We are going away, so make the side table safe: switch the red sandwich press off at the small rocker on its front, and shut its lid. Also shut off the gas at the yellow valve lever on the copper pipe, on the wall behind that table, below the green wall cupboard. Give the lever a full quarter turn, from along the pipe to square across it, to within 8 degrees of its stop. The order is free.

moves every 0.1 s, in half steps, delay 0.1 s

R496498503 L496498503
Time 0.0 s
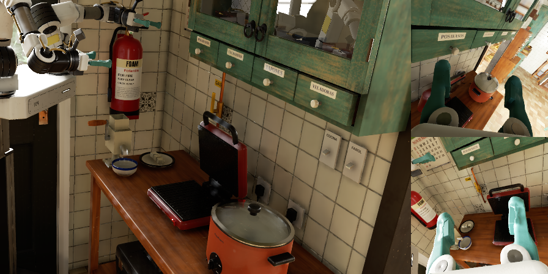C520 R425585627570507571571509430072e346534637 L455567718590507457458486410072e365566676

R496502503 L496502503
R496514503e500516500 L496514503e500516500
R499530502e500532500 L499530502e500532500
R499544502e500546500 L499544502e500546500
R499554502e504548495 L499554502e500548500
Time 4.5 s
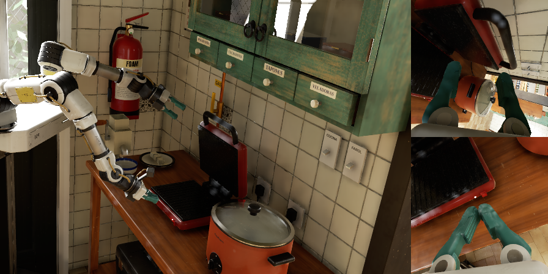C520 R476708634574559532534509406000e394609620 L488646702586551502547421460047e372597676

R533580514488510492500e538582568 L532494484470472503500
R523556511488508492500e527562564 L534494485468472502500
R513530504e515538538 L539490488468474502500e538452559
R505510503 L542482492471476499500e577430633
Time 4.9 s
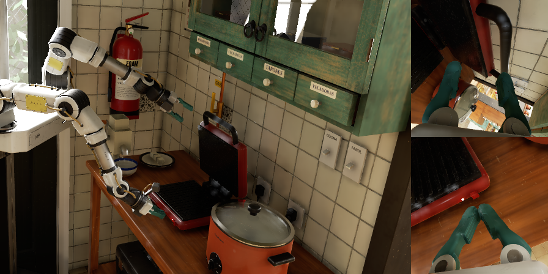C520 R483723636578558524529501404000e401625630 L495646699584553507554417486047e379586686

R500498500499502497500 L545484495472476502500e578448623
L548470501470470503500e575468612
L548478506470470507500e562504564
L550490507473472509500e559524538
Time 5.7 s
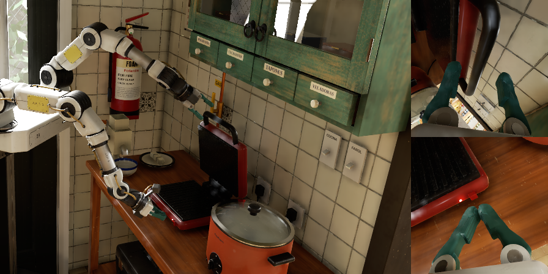C520 R483723636579557523528500404000e402626633 L513641699577561516555423531047e401582711

hold
L497500501
hold
hold
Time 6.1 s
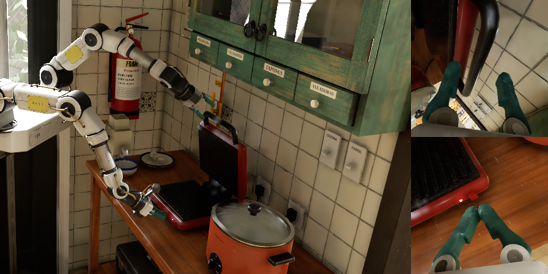C520 R483723637579557523528500404000e402626633 L514641699577562516555423534047e402583712

hold
L496498500
R497496501 L495496502
hold
R497496501
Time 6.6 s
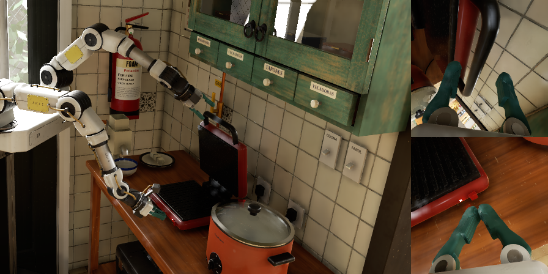C520 R483723637579557523528500404000e402626633 L514640699577562516555423533047e402583712

hold
hold
R506510505e503518512
R516524512e507540523 Le504504500
R524536519
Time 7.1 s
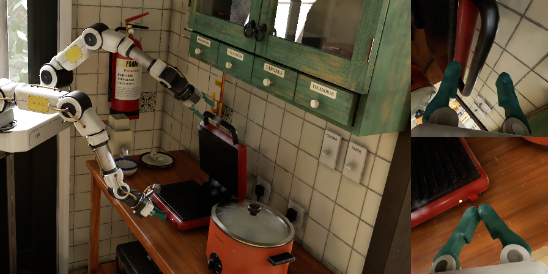C520 R484724637579557523528500404000e402627633 L514640699577562516555423533047e402583712

R528538520
R525526517
R522516515
R516504512
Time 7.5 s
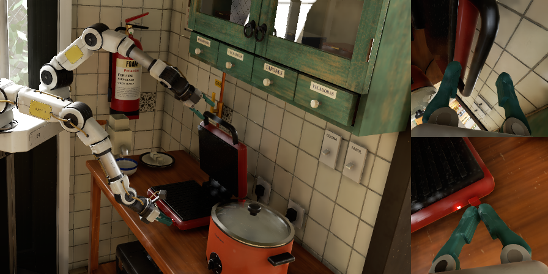C520 R490731640579557523528500404000e402637637 L514640699577562516555423533047e402583712

R511500510 L496498500
R506498505
hold
hold
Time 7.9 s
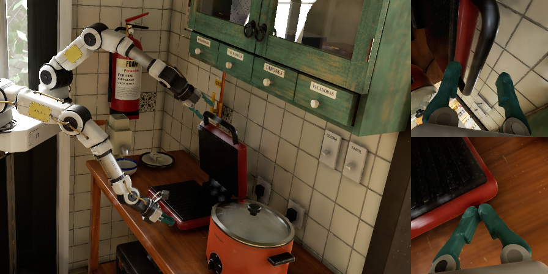C520 R491731641579557523528500404000e402640638 L513640699577562516555423533047e402583712

hold
hold
R495492497504504502500 L512508503500500500496
R483484489508508506510 L524518505500500500489
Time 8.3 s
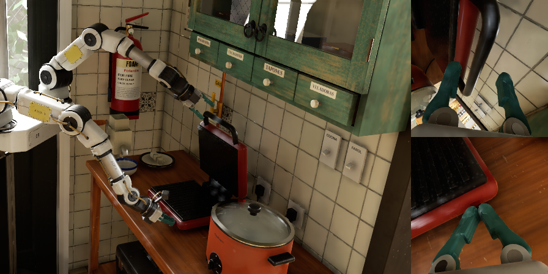C520 R491731641579557523528500404000e402640638 L513640699577562516555423533047e402583712

R463470475515512510500 L538532509
R448456461522514511537 L539534510500500500486
R441444447524514510500 L535532510
R443438434523512507540 L527524509500500500486
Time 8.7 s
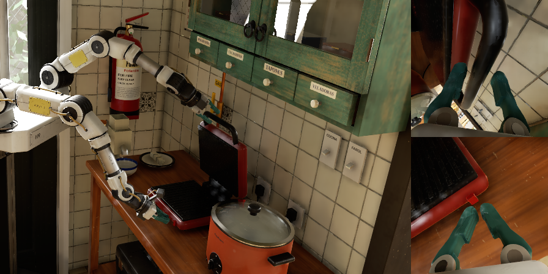C520 R485725636577559523520512403013e402631635 L521647701577562516555423533032e408589712

R446438427522510504538 L514512503
R448442424521508502528e472450439 L501504498
R450450424518506500500e470460443 L481502489501500498500
R452454430515504496500 L460506478502500496500
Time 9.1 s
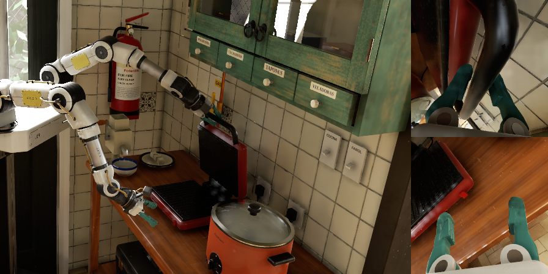C520 R475714622577558526513526404072e398617625 L524650701576562516555424533018e411594713

R462464446511502496500 L433514460502500496500
R474476463508502497500 L413524451502500496500
R487486480 L403536444503500495500
R495494493 L403546444503500495500
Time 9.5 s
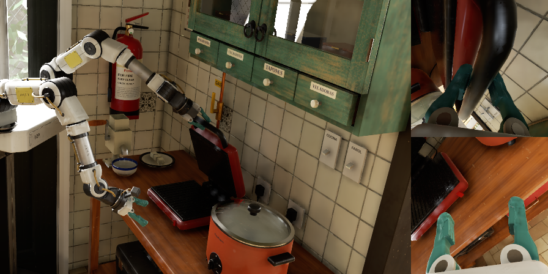C520 R469708612579554528511532406072e393612617 L511653693578560517553422532019e403588705

L405556445503500495500
L409564449503498495500
L414572453504498495500
L417578455504498495500
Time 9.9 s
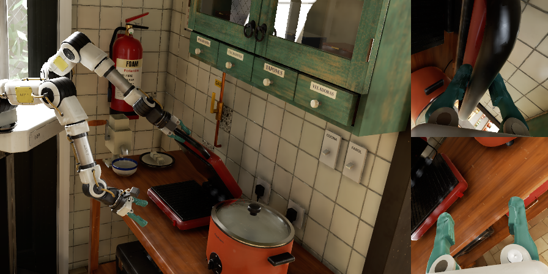C520 R469708612579554528511532406072e393612617 L494665682580557518550419531019e389590689

L423586458503500495500
L430592461503500495500
L439598466503500495500
L443604470503500495500
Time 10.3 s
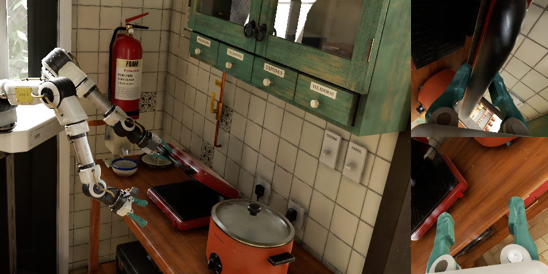C520 R469708612579554528511532406072e393612617 L480682674582554519548417529019e377603675

L451608476503500495500
L459610480503500495500
L469600485502500496500
L478584491502500496500
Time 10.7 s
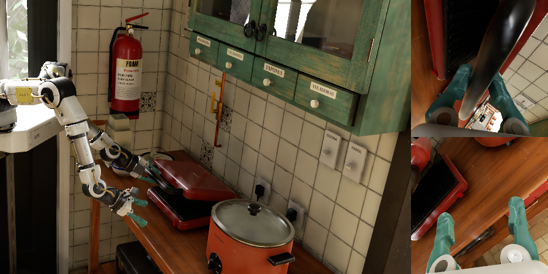C520 R469708612579554528511532406072e393612617 L471703669584550521544414527019e370622668

L487562496
L491544500
L496524500500500500500
L495516502
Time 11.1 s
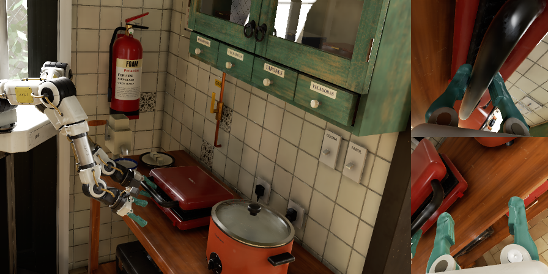C520 R469708612579554528511532406072e393612617 L469716668585549521543414527019e370634667

L496508500
L497506501
L497504501
L497504501
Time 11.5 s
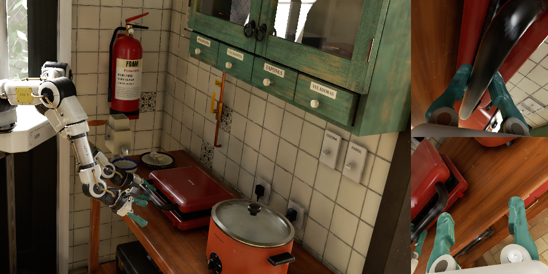C520 R469708612579554528511532406072e393612617 L469718667585549521543414526019e371636668

L497506501
L497506501501500498524
L496504503
L498504504
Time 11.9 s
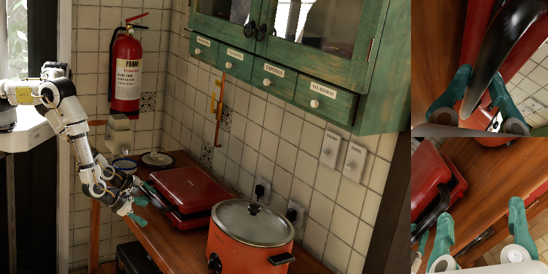C520 R469708612579554528511532406072e393612617 L469720667585548522542413526019e371638668

hold
hold
hold
L497498501
hold
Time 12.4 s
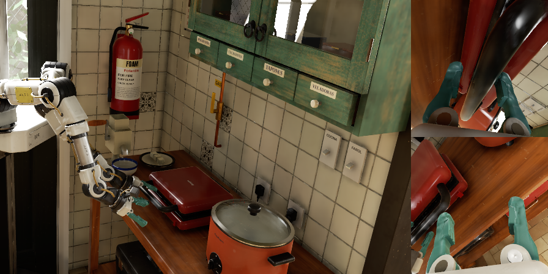C520 R469708612579554528511532406072e393612617 L469720667585548522542413526043e371639668

hold
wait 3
L500498504
R498498504
hold
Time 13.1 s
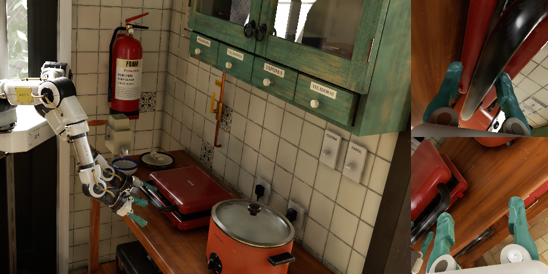C520 R469708612579554528511532406072e393612617 L469720667585548522542413526043e371639668

hold
hold
L484486501500498504500
L468470498504496511500
L449446495509496518500
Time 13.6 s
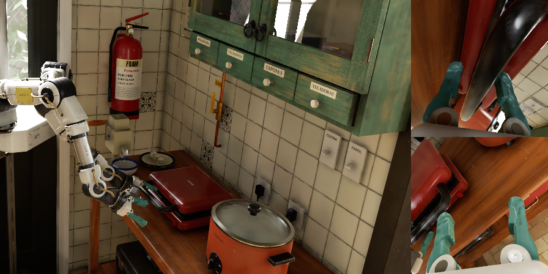C520 R469708612579554528511532406072e393612617 L468720668585549522543413526043e371638668

L444426501515498523500
L461408517521506526500
R498496504 L491402538524514525500
L521406557528520516500
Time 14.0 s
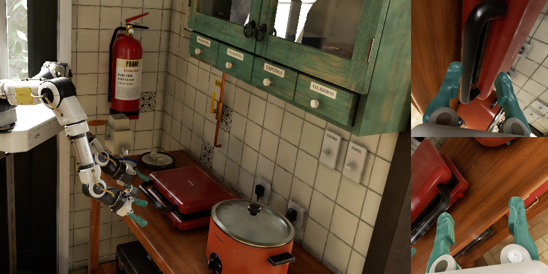C520 R468708612579554528512532406072e393612617 L459707667577558527554418519043e370617668

L539410570530524508500
L551420578529526505500e512456521
L555428583529526505500e512468517
L557436588530524508500
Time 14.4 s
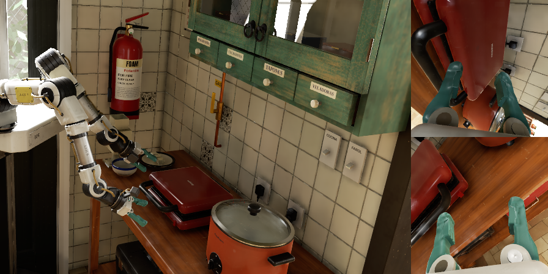C520 R469708612579554528512532406072e393612617 L465690679577559525562422495043e372603673

L558442591530522508500
L559446593531520509500
L559448593531518509500e514542485
L557446592533518509500e518554482
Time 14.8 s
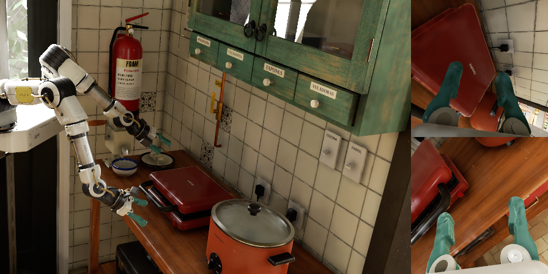C520 R469708612579554528511532406072e393612617 L477679696577559525564429470043e375601675

L556446592533518509500e529550490
L555446593533518509500e545532504
L556446596535516510500e558514517
L554444595535518510500e561502525
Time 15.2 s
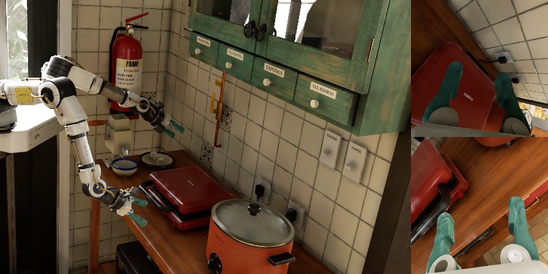C520 R468708612579554528511532406072e393612617 L488669713576558529563443448043e380609673

L551442596535518510500e564496533
L549442595535518510500e561500534
L548440593537516511500
L546442589537516511500
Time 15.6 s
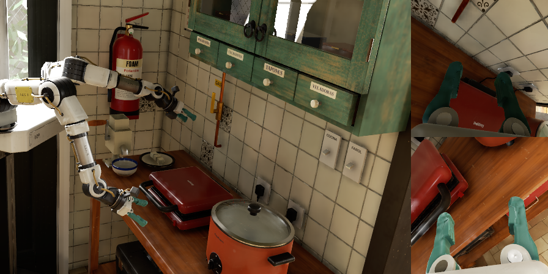C520 R469708612579554528511532406072e393612617 L499659732575557534560462429043e392609679

L545442586537516511500
L544442584536514509500
L540446577534512508500
L531456560527508504500
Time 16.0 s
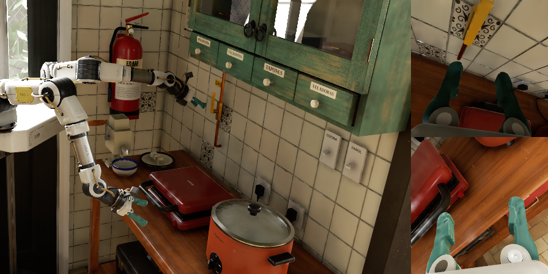C520 R469708612579554528511532406072e393611617 L508648748574554539554486417043e403609687

L520468541519506502500
L510482520
L503492508504502500500
hold
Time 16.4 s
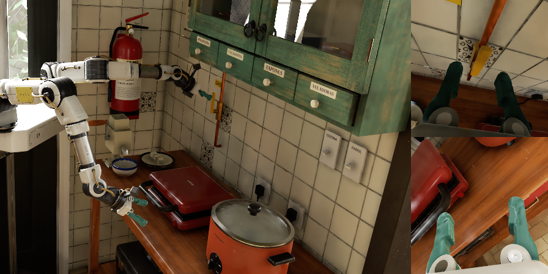C520 R469708612579554528511532406072e393611617 L513641757575551543550500414043e408610692

L497498501501500498500
hold
hold
hold
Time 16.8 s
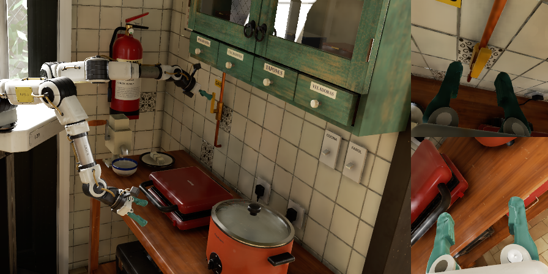C520 R469708612579554528511532406072e393611617 L513641757575550544550500414043e408610692

hold
hold
L496500498
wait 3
L514504511500500500496
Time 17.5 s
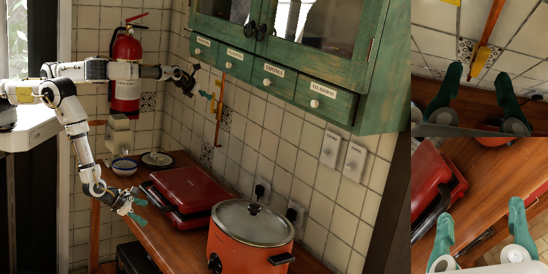C520 R469708612579554528511532406072e393611617 L513641757575550544550500414043e408610692

L532510522500500500493
L541514529
L539512526
L523506516
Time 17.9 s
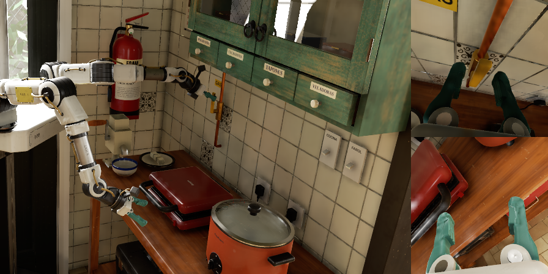C520 R469708612579554528511532406072e393611617 L519643761575550544551500414036e412613696

hold
hold
L496498500500500500464
hold
